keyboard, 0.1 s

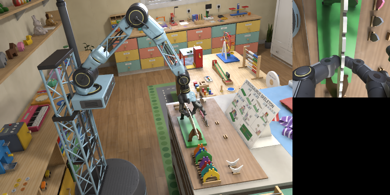R 180 921 1369, 11 99 2, 99 -11 7, 0, tips 0 -12 175, 30 97 175, 0 11 177, -30 95 176. Camera 1071, -6 48 87, 99 12 0

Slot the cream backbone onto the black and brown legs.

> z3 thumb 0 -1 0 middle 0 1 0
